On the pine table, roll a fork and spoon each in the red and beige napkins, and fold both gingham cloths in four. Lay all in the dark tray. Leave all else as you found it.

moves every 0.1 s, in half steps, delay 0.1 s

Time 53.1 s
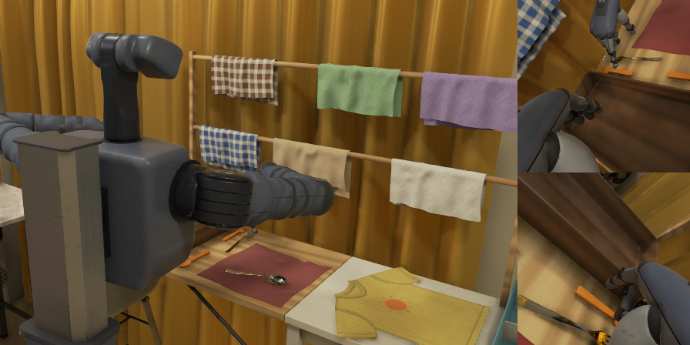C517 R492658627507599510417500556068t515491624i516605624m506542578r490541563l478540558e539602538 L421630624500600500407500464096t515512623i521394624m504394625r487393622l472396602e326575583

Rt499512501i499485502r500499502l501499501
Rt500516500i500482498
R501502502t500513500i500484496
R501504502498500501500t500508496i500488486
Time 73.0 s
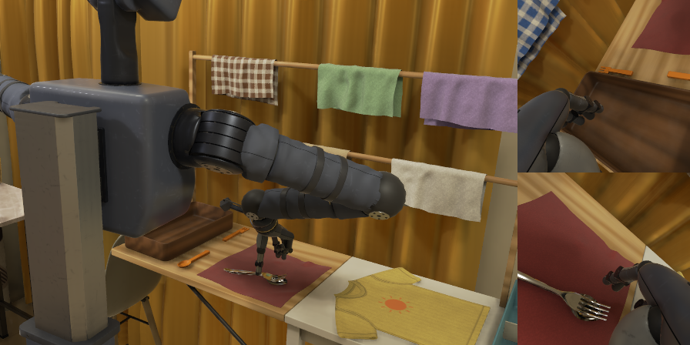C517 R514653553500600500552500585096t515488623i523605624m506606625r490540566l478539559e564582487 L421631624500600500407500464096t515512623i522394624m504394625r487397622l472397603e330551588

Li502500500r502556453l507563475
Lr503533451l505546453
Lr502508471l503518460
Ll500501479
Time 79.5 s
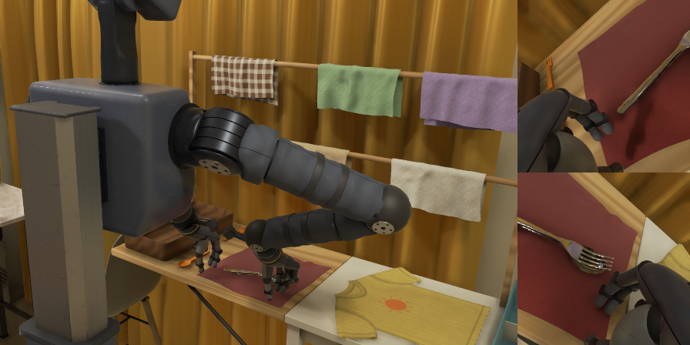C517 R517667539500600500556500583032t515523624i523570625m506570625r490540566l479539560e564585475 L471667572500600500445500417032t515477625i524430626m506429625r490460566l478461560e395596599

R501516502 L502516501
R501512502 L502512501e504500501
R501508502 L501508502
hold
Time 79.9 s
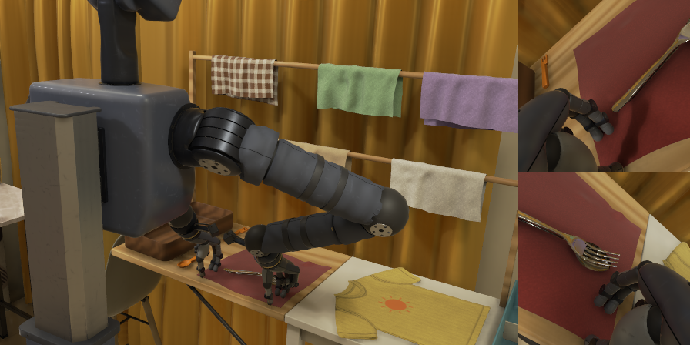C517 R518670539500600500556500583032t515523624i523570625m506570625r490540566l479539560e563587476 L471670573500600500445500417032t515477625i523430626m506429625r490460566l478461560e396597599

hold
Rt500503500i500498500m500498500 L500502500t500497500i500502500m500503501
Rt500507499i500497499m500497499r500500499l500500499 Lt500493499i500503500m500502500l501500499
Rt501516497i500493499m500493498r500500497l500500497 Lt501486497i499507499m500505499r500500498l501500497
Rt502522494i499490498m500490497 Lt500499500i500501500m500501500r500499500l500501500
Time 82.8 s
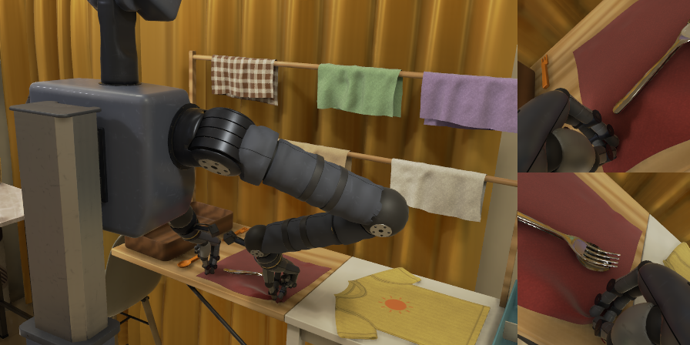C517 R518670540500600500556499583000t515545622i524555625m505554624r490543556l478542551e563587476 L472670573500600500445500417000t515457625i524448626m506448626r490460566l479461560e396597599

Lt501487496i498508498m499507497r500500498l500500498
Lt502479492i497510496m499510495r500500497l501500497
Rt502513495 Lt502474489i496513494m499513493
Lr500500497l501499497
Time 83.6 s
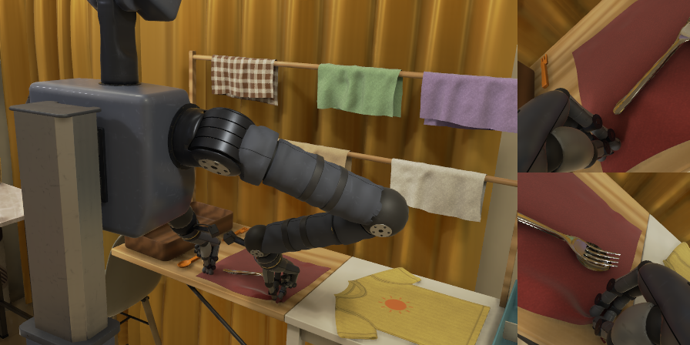C517 R517670539500600500556499583000t515545622i524555625m505554624r490543556l478542551e563587476 L471670573500600500445500417000t515451624i525452625m503454624r491460561l479460555e396597599

L500494500r500500497l500500498
L502490499r499499497l500499498
L502488499t503482492l500499498
L502488499t503484493i496509496m502506497
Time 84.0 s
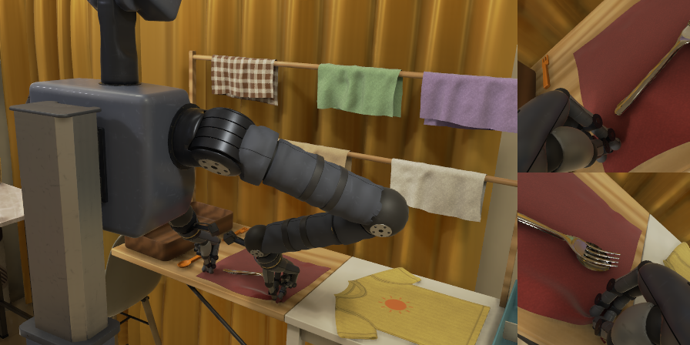C517 R517670540500600500556500583000t515545622i524555625m505554624r490543556l478542551e563587476 L471669573500600500445500417000t515449623i525452625m503456623r491460558l479460553e396597599

L502494499t502498498i499501499m503496499r500500502l500500502
Lt501517502i500488501m502484502r500501504l501501505
Lt500525501i499481500m500475503r500501507l500501505
Lt499526502m501479503
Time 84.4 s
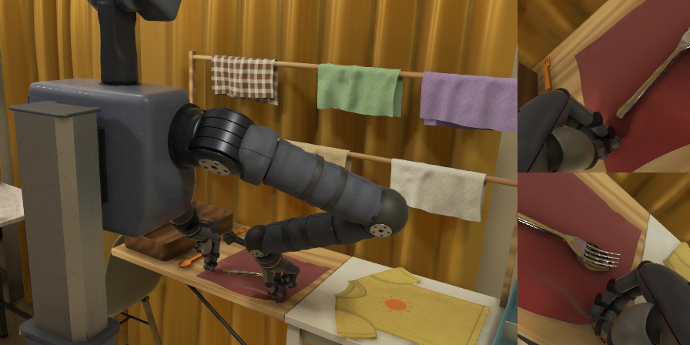C517 R518670540500600500556499583000t515545622i524555625m505554624r490543556l478542551e563587476 L472667572500600500445500417000t516449622i526448626m505452623r490460559l479460554e396597599

Lt499519501m501486501r500500504l500500502
Lt499508500i499496500l500500502
Lr500500502
L500502500
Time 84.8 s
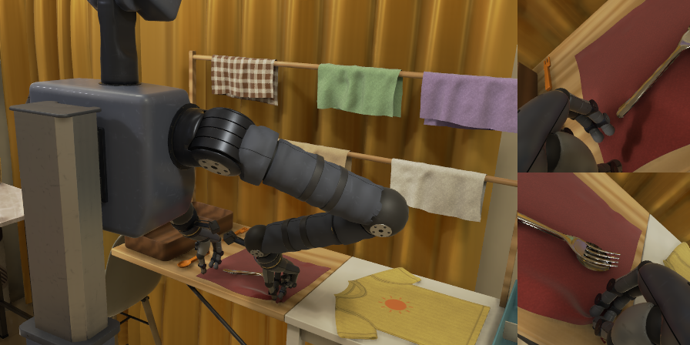C517 R518670540500600500556499583000t515545622i524555625m505554624r490543556l478542551e563587476 L472667572500600500445500417028t515474624i524432625m506431625r490460565l478460558e396597599

L500506500l501500501
L499510498501500498500
L499512498503500497500
L500510500
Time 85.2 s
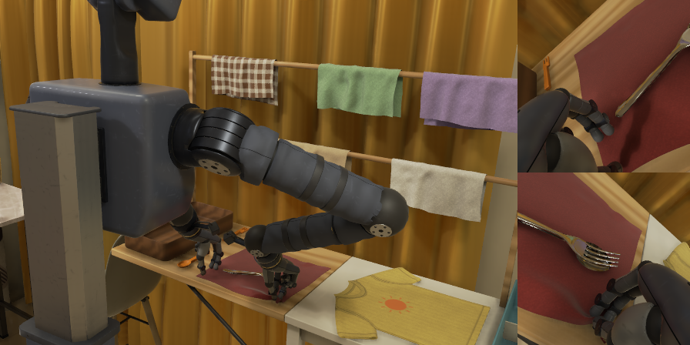C517 R518670540500600500556500583000t515545622i524555625m505554624r490543556l478542551e563587476 L472668572501600500445501417030t515476624i524431625m506431625r490460566l479461559e396597599

L502508501502500499500
hold
hold
Lt501498500i500501500m500502500
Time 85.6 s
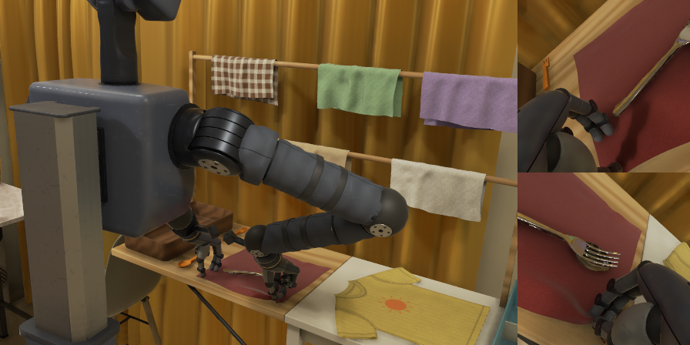C517 R517670539500600500556499583000t515545622i524555625m505554624r490543556l478542551e563587476 L472670572501600502445502417031t514476624i524431625m506431625r490460566l479461559e396598598

L498504501t501494499i500503499m500503499
Lt502486497i499507498m500506498r500500497l500500498
Lt503478494i499510497m500509496
L501504502t502482495i499509498m500508497r500500497l500500497
Lt499509503i501495502m500496502r500500502l500500502
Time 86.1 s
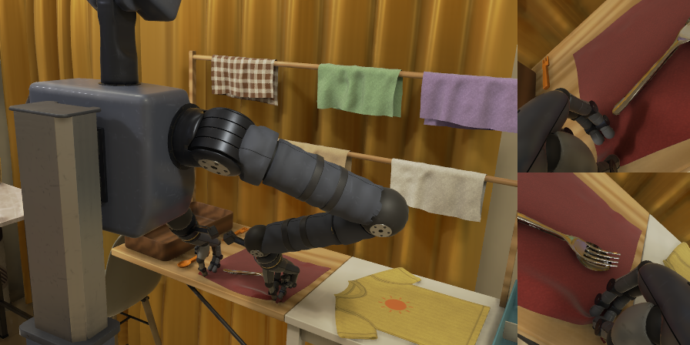C517 R517670539500600500556499583000t515545622i524555625m505554624r490543556l478542551e563587476 L472670572501600502445502417013t516465622i523438624m506437623r490460564l479460558e396598598

Lt498517505r500500502l500500502
Lt498514504i501493502m500495503
Lt499508502i501496501r500499501
Lt500501501i500499500
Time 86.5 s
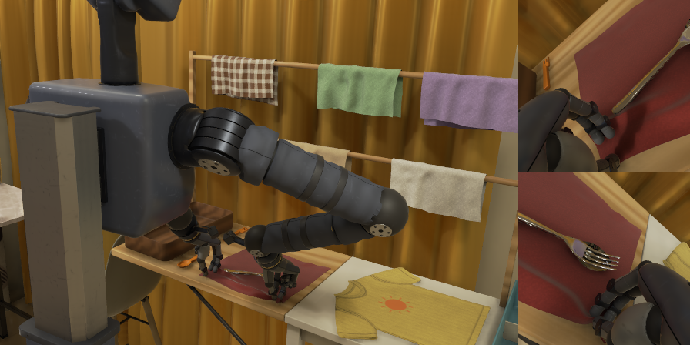C517 R518670539500600500556499583000t515545622i524555625m505554624r490543556l478542551e563587476 L472670572502600502445503417019t515468623i523435625m506434625r490460565l479460559e396598598

Lt501493499i500504499m500503499r500499499l500500499
Lt502484496i499509498m500507498r500500497l500500497
Lt502481493i499511497m499509496l501500497
Lt501484494r500500497
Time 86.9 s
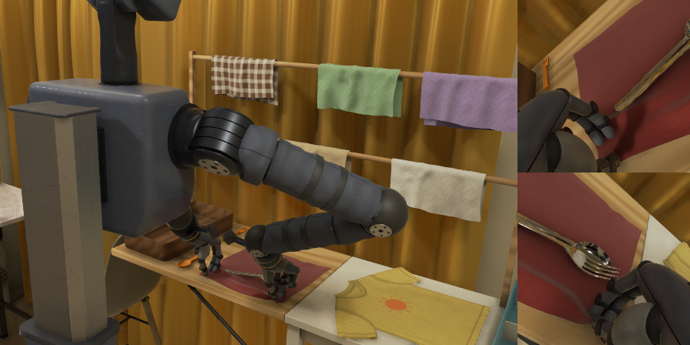C517 R517670539500600500556499583000t515545622i524555625m505554624r490543556l478542551e563587476 L472670572501600502445502417011t516463623i523438624m506437624r490459565l478460558e396598598

Li499506498m500505498r500500497l501499498
Lt500495498i499504499l500500498
Lt500495499r500500497l500500498
Li499503499m500504499r500500497l500500498
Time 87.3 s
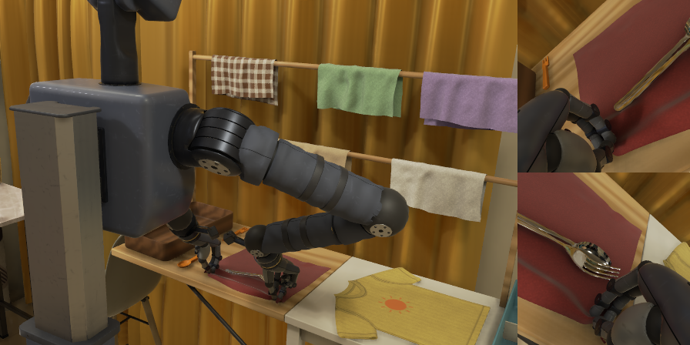C517 R517670539500600500556499583000t515545622i524555625m505554624r490543556l478542551e563587476 L472670572501600502445502417000t517452619i523444623m506442622r490460561l479460555e396599598

Lt500494498i500504499l500499498
Lt500493497i500505499m499505498r500499497l500499498
Ll500499498
Lm500506498
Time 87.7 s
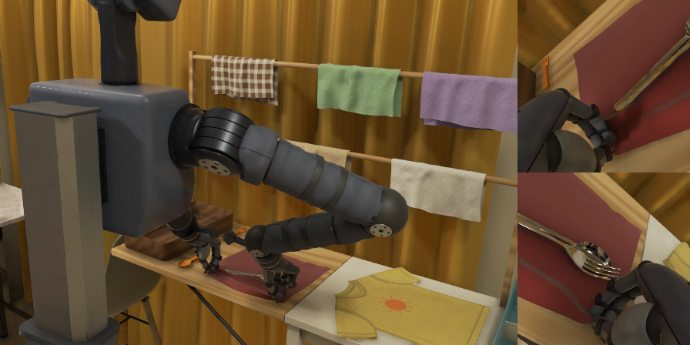C517 R518670539500600500556499583000t515545622i524555625m505554624r490543556l478542551e563587476 L472670572501600502445502417000t517452620i523444623m506443623r490460558l479459553e396599598

Li499506498r499499499l500499499
Lt501492497
Lr500498499
Li498506498m499506498
hold
Lt501491496
hold
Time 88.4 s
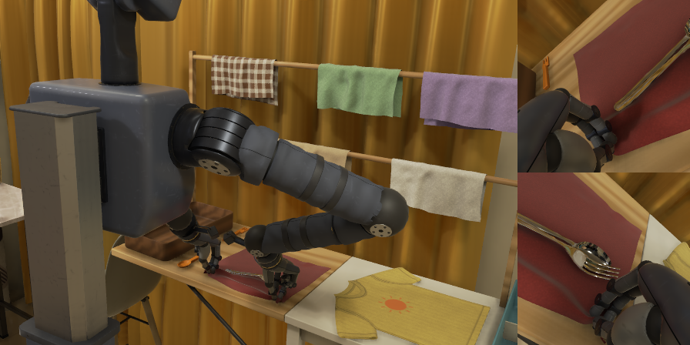C517 R518670539500600500556499583000t515545622i524555625m505554624r490543556l478542551e563587476 L472670572501600502445503417000t516452620i523445624m505444623r490457556l478458551e396599598

L500500500i499507498m500506498
R502498499 L501498502r499500500
R502494501499500502500 L501494502498500501500
R503490503 L501490502496500501500t501490496m500507497
R501486504496500501500 L501486504495500504500e503484510
R501482504496500501500 L502482506495500504500t501490496i499507497
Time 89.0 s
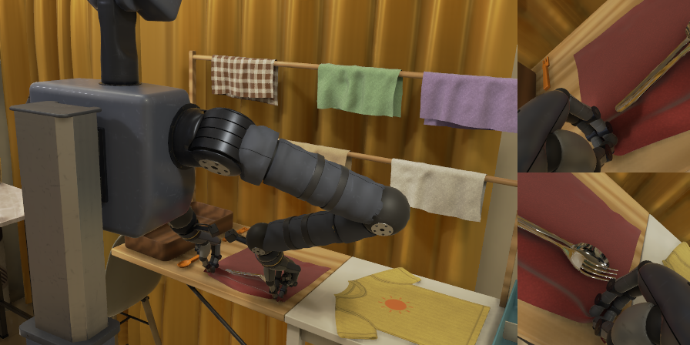C517 R518669540499600500556501583000t515545622i524555625m505554624r490543556l478542551e564586475 L472669573501600501445501417000t516452620i523446624m506444624r490457556l478458551e396598599

R504482505497500503500e506482505 L501482504495500504500
R506484507497500503500 L502484506495500504500
R506486507495500504500 L502486508495500504500
R507488508493500504500 L503488510493500506500t501491496
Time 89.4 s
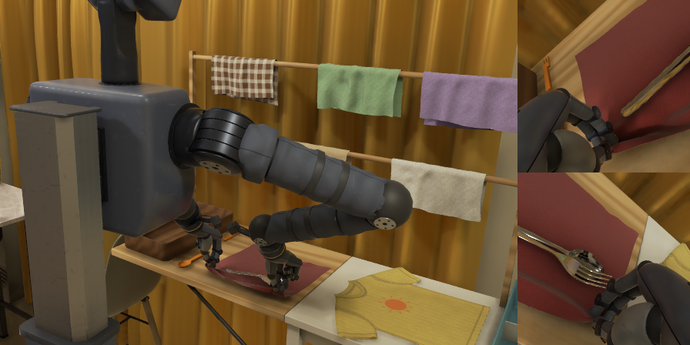C517 R519665541497600497556504583000t515545622i524555625m505554624r490543556l478542551e565583476 L472665574498600497445496417000t516451620i524446624m506444624r490457556l478458551e396594600

R510488514493500504500 L506490513492500507500
R513488517491500505500 L509490516491500505500
R515488521490500507500 L512490517489500505500
R515490523490500507500 L512490519490500507500
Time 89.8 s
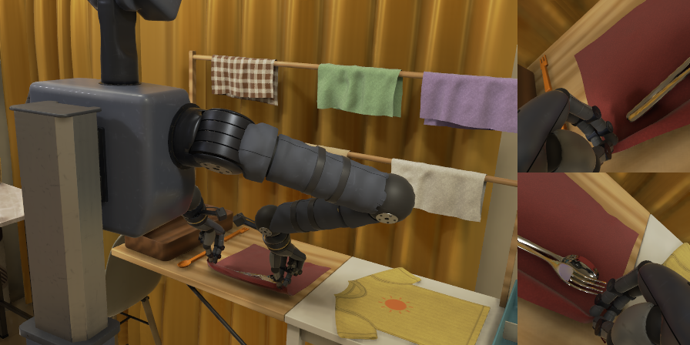C517 R521662543494599491556511582000t515545622i524555625m505554624r490543556l478542551e566580477 L473663576494599491445489417000t516451620i524446624m506444624r490457556l478458551e396591602

R515490523490500507500 L512490519490500507500
R514490519490500507500 L512490519490500507500
R513492515491500505500 L509492516491500505500e508484506
R510494512495500504500 L507494510495500504500
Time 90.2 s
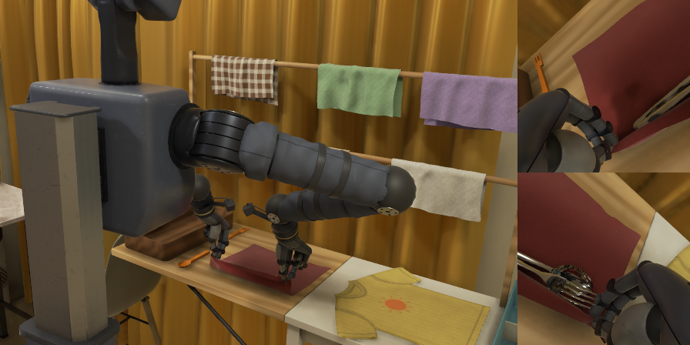C517 R524660547488598483555521581000t515545622i524555625m505554624r490543556l478542551e567577480 L476661580488598482446479419000t516451620i524446624m506444624r490457556l478458551e397588603

R505496509 L504498505
L501498504
hold
hold
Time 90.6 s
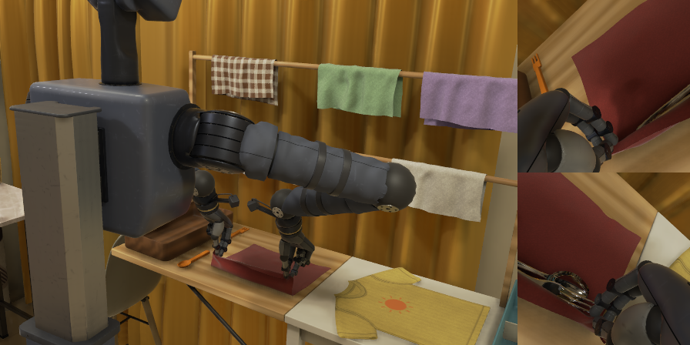C517 R525659549487597481554523581000t515545622i524555625m505554624r490543556l478542551e567576481 L477660582487597480446476419000t516451620i524446624m506444624r490457556l478458551e398586604

hold
hold
R503500503497500503500 L503500503496500501500
R507500508495500504500 L504502507495500504500
R511500515493500504500 L508502514493500504500
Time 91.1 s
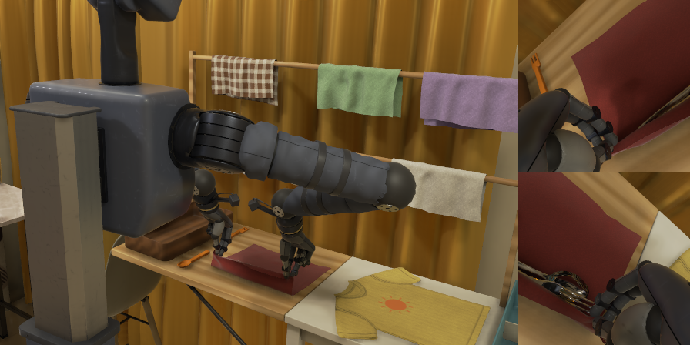C517 R526659550485597479554525580000t515545622i524555625m505554624r490543556l478542551e567576481 L477660582486597479447474420000t516451620i524446624m506444624r490457556l478458551e398586604

R515502521491500505500 L512504519492500507500
R516502524490500507500e499492525 L516504524490500507500
R516502526488500508500e502486527 L518504524488500508500
R518502524488500508500 L515506523488500508500
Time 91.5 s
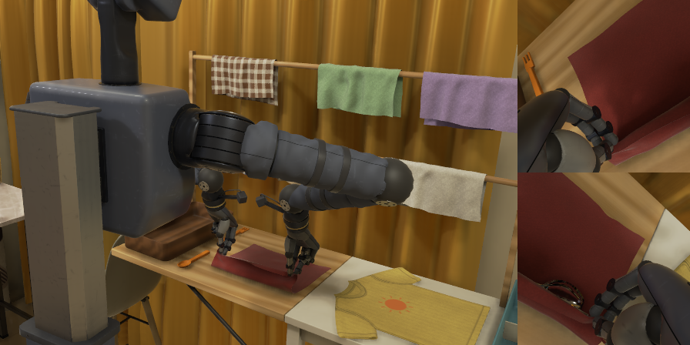C517 R529660554481594472553534578000t515545622i524555625m505554624r490543556l478542551e567575485 L480661586481594472448466422000t516451620i524445624m506444624r490457556l478458551e400586604

R515504521490500507500 L512506519490500507500
R512506519492500507500 L512506517491500505500
R512508517492500507500 L509510516491500505500
R512512517490498507500 L509514516492500507500
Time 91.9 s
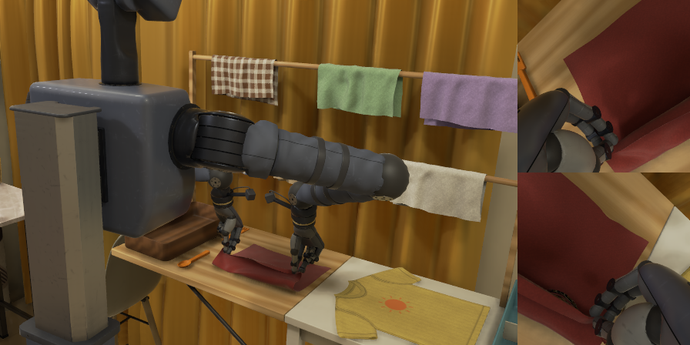C517 R531661559476590465551543575000t515545622i524555625m505554624r490543556l478542551e566574491 L483662590476590464450457425000t516451620i524445624m506444624r490457556l478458551e404585603

R511518515489498505500 L511514515492500507500
R511518515491500505500 L508514514491500505500
R508516512493502506500 L507514510493500504500
R505512509495500504500 L504510507495500504500e513500496
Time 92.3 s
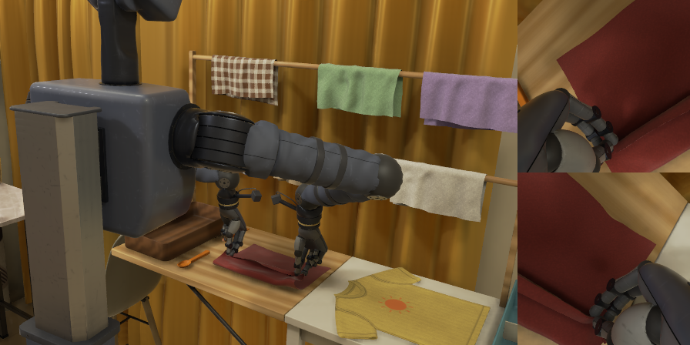C517 R534664562472586458548551572000t515545622i524555625m505554624r490543556l478542551e565576496 L485665593472586458452449428000t516451620i524445624m506444624r490457556l478458551e408587601

R504510505496500501500 L504506505497500503500e512496498
hold
L501500502
hold
